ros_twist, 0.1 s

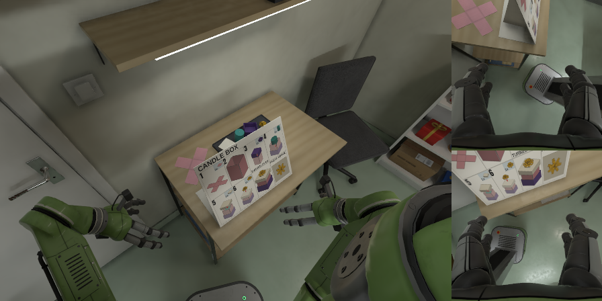R 302 -311 258, 44 16 -89, 15 -98 -10, 126, tips 18 -74 147, 18 74 147, -18 74 147, -18 -74 147. L 359 160 261, 14 -53 -83, -85 -50 17, 126, tips 18 72 147, 18 -72 147, -18 -72 147, -18 72 147. Base. Camera 103 -15 903, 58 -13 -80, -21 -98 0

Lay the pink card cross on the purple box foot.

right_twist: {linear: {x: 0.000, y: 0.000, z: 0.000}, angular: {x: 0.00, y: 0.00, z: 0.00}}
right_gripper: {position: 0.126}
right_thumb: {thumb_x: 0.000, thumb_y: 0.000, thumb_z: 0.000}
right_index: {index_x: 0.000, index_y: 0.000, index_z: 0.000}
right_middle: {middle_x: 0.000, middle_y: 0.000, middle_z: 0.000}
right_ring: {ring_x: 0.000, ring_y: 0.000, ring_z: 0.000}
left_twist: {linear: {x: -0.002, y: 0.002, z: 0.008}, angular: {x: 0.21, y: -0.90, z: -1.37}}
left_gripper: {position: 0.106}
left_thumb: {thumb_x: 0.000, thumb_y: 0.000, thumb_z: 0.000}
left_index: {index_x: 0.000, index_y: 0.019, index_z: 0.002}
left_middle: {middle_x: 0.000, middle_y: 0.019, middle_z: 0.002}
left_ring: {ring_x: 0.000, ring_y: -0.019, ring_z: 0.002}
cmd_vel: {linear: {x: 0.000, y: 0.000}, angular: {z: 0.00}}
